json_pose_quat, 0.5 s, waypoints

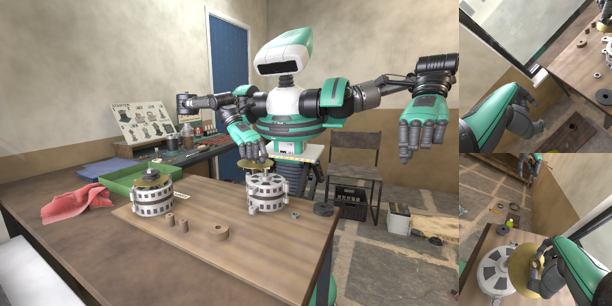R 455 55 166, -13 6 -99, 38 93 0, 10, tips 17 29 107, 19 63 108, 6 45 63, -10 42 56, -22 42 51. L 400 416 221, 0 1 -100, -98 21 0, 19, tips 15 -23 124, 15 -71 125, 6 -44 74, -10 -40 66, -21 -39 60. Base. Camera 1018 360 371, -79 -56 -25, -57 82 -5
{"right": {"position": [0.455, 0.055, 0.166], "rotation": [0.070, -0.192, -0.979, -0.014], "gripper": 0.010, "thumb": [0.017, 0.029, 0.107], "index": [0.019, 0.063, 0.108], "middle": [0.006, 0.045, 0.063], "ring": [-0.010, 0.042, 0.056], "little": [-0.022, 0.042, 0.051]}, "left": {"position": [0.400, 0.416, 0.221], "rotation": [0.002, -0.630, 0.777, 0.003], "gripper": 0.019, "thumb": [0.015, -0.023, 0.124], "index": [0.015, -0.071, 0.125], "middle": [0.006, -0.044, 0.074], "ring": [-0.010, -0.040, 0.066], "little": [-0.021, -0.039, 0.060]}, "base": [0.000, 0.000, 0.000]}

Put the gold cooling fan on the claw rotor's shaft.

{"right": {"position": [0.405, 0.066, 0.162], "rotation": [0.081, -0.193, -0.978, -0.009], "gripper": 0.000, "thumb": [0.018, 0.040, 0.101], "index": [0.021, 0.049, 0.101], "little": [-0.021, 0.041, 0.052]}, "left": {"position": [0.399, 0.416, 0.221], "ring": [-0.010, -0.040, 0.065]}}
